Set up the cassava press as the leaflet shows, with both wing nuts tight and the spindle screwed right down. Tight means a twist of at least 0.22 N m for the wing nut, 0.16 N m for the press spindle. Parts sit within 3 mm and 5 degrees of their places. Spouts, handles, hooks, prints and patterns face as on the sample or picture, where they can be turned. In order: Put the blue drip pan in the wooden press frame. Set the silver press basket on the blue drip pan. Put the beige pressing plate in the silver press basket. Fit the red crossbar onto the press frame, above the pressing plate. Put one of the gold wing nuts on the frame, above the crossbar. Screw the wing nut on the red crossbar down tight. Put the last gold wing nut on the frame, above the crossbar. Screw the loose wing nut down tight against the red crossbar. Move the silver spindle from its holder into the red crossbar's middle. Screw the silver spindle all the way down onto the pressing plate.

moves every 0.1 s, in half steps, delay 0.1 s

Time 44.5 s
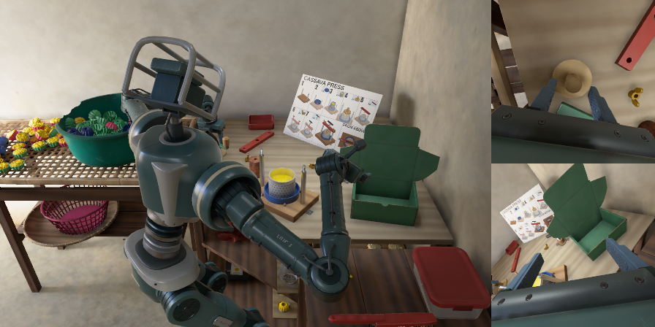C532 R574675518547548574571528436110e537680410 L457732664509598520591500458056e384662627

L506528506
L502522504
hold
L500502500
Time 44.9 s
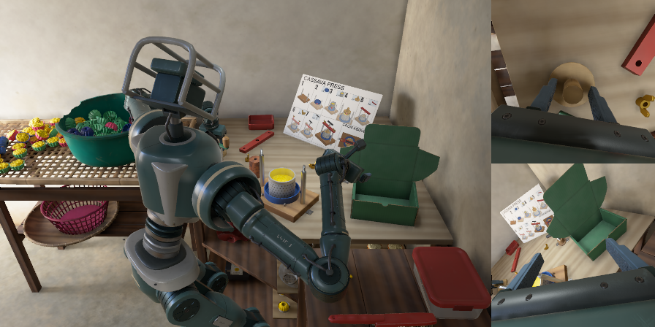C532 R574675518547548574571528436110e537680410 L458739665509598520591500458056e387662628

hold
hold
L500500500500500500460
L500500500500500500460
L500500500500500500460
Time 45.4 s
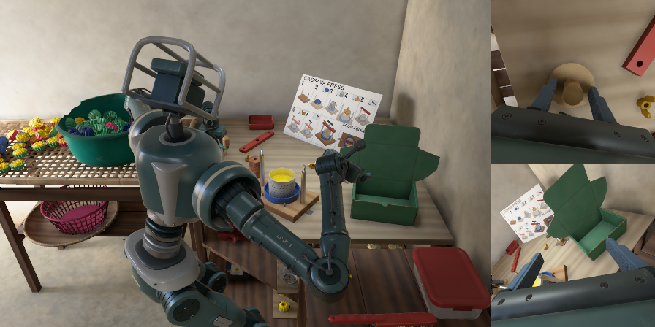C532 R574675518547548574571528436110e537680410 L458739665509598520591500458051e387662628

L500500500500500500460
L500500500500500500467
hold
hold
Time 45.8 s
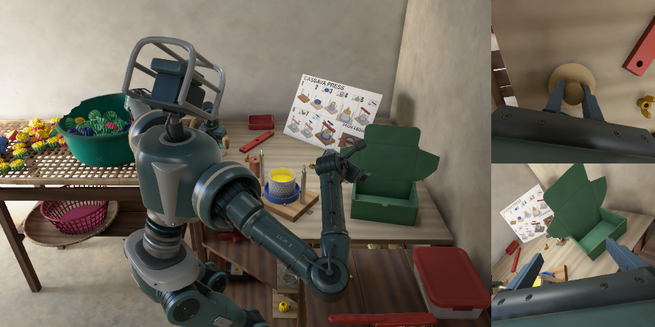C532 R574675518547548574571528436110e537680410 L458739665509598520591500458029e387662628

hold
L502482499
L506462494
L526442481500502500500
L547432465
L565434453500504500500
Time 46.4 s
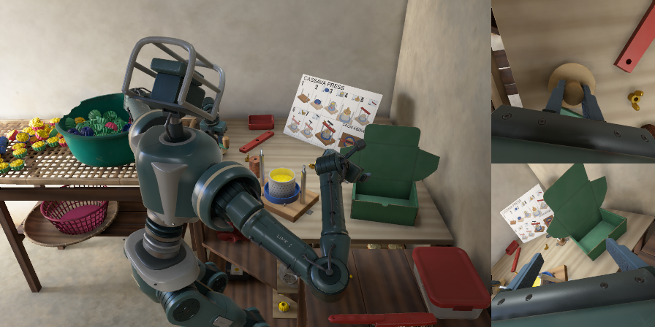C532 R574675518548548574571528436110e537680410 L461732663510598520591500458029e387661628

L573442446
L577450441500502500500e557474516
L581456439500502500500e570470516
L583460438500504500500e576472513
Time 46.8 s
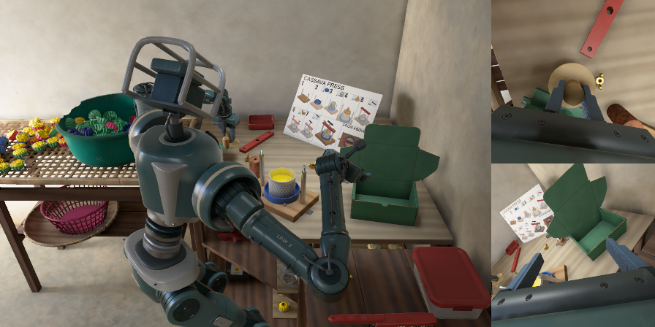C532 R574675518548548574571528436110e537680410 L476719651510598520590500456029e397656631

L583462438e580472508
L582466437500502500500e580474504
L582466437500504500500e588474497
L583468436e589476492
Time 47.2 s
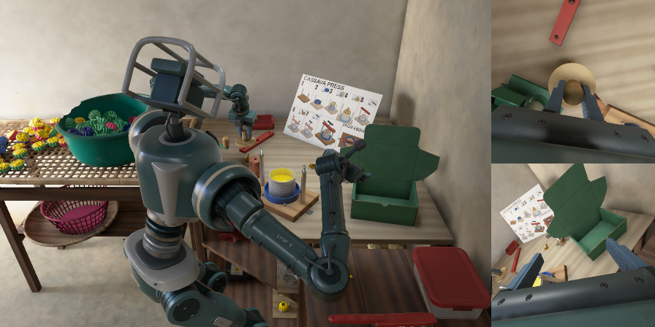C532 R574675518548548574571528436110e537680410 L492711639510598520589500454029e415650633

L583468436499502498500e588476486
L581472432499504498500
L578472430
L572476424502502499500
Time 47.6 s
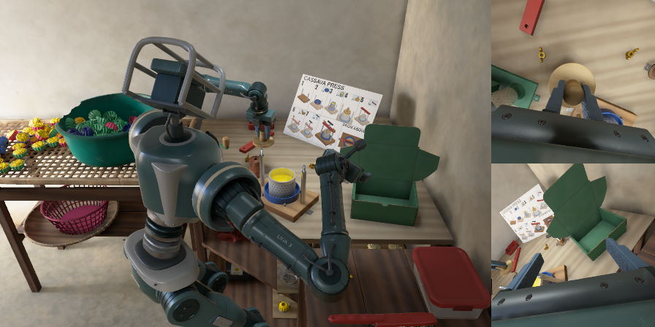C532 R574675518548548573571528435110e537680410 L513703623511598519587500451029e434645630

L569480418502504499500
L561484412
L549490407500502500500e570484457
L532500400499502498500e557484459
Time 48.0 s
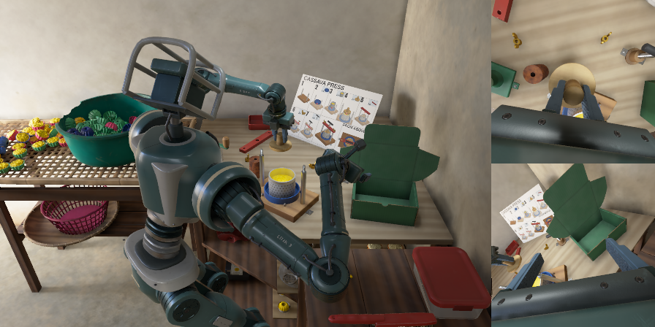C532 R574675518548548574571528435110e537680410 L527699607511597520586500450029e453642623

L513510395499504498500
L488522399
L470530412500502500500
L468526438498502501500
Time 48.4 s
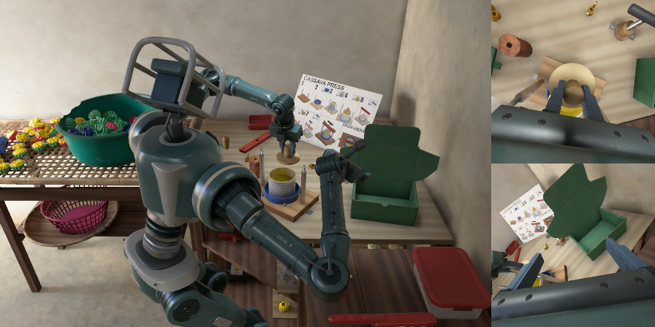C532 R574675518548548574571528436110e537680410 L532700585512597519585500448029e464640615

L475518463498502501500
L487508484
L495502496
hold
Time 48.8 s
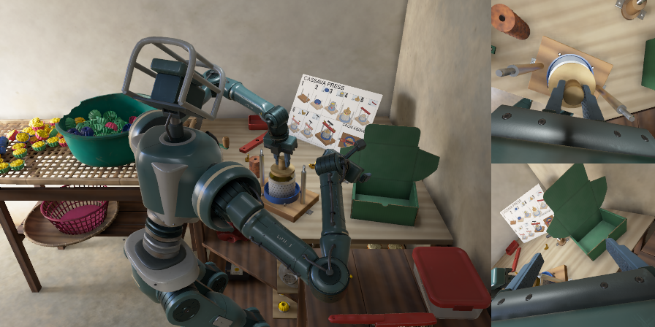C532 R574675518547548574571528436110e537680410 L526705573512597519585500447029e466640613

hold
L500504500
L500510500
L499518498
L497526499
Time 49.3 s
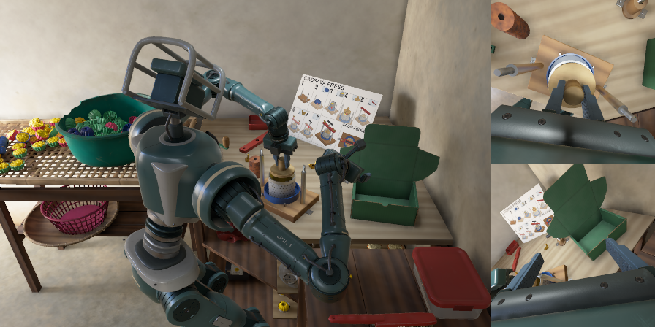C532 R574675518547548574571528436110e537680410 L526706573512597519585500447029e466641613

L498528501
L500526500
L500526500
L500526500
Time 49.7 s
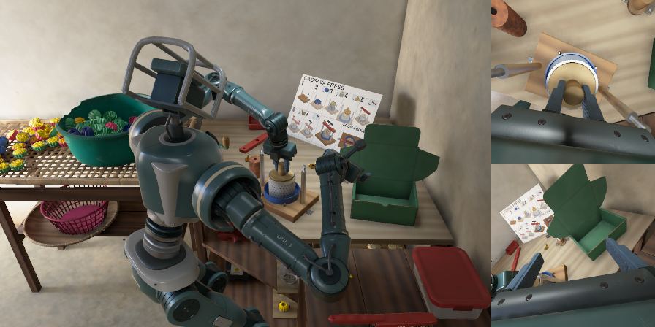C532 R574675518547548574571528436110e537680410 L526712572512597519585500447029e467644614

L500520500
L500512500
L500506500
hold
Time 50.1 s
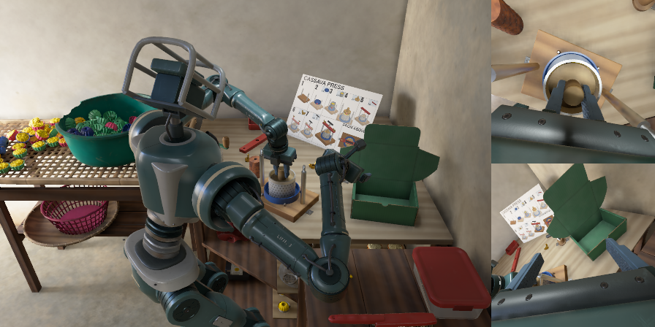C532 R574675518547548574571528436110e537680410 L526717573512597519585500447029e467646614

hold
L500500500500500500517
hold
hold
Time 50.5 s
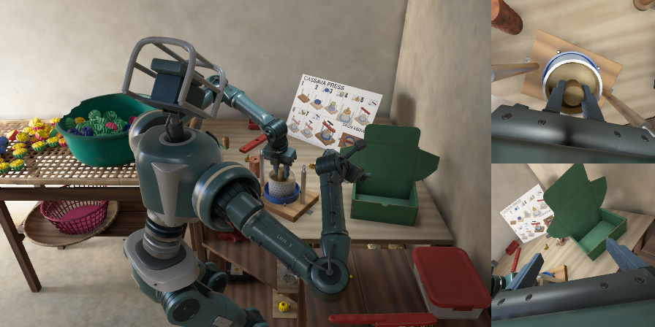C532 R574675518548548574571528436110e537680410 L526717573512597519585500447033e467646614

hold
hold
hold
L498484496
L496466493
